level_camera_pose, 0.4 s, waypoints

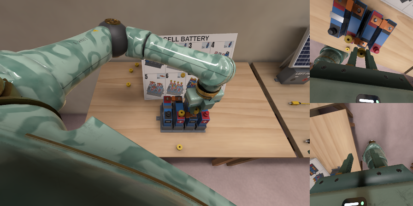R 476 418 58, 0 100 0, 5 0 -100, 52. L 160 463 257, 0 100 -1, 98 0 20, 23. Base. Camera 646, 0 85 53, 100 0 0
R619605265500600500505500400052 L540616314500600499598500520023 B500500500

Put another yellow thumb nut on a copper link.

L541620316501600500598499521000
